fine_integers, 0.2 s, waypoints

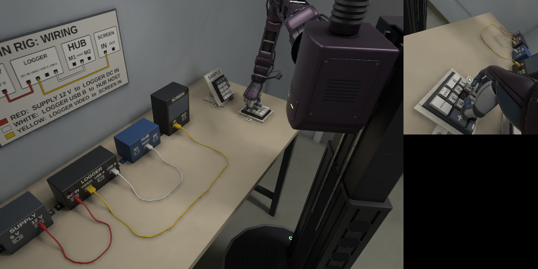R 166 -437 38, -11 -10 -99, 48 86 -14, 16, tips 14 19 90, 14 59 92, 6 37 63, -8 34 55, -18 33 50. Base. Camera 273 633 730, 9 -77 -63, -99 -12 0
16649,-43685,3765,-7754,-29563,1862,1601,1375,1929,9016,1425,5912,9168,555,3667,6253,-826,3420,5538,-1817,3313,4963,0,0,0

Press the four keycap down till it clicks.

16195,-44245,3007,-7749,-29564,1786,1594,1442,1876,9014,1419,5949,9139,525,3605,6162,-829,3430,5481,-1731,3308,4872,47,-18,-3
